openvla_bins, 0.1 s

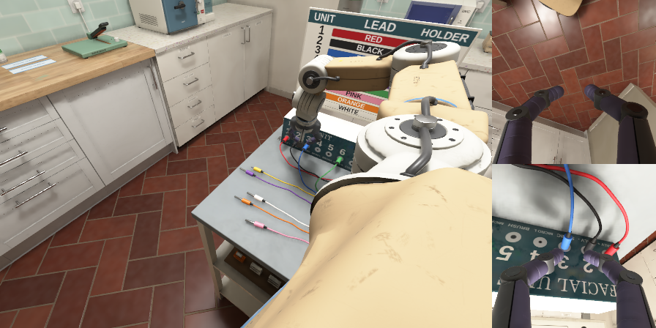R 201 -83 808, 17 35 92, -93 -25 26, 24, tips 0 -21 146, 0 20 146. L -422 391 173, -9 71 69, -8 69 -72, 25, tips 0 21 146, 0 -20 147. Base. Head -55 44. Camera 589, 0 -72 -70

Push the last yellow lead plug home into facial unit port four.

122 129 125 128 118 118 49 128 128 128 128 128 128 128 128 128 128 128 128 51 128 128 128 128 128 128 128 128 128 128 128
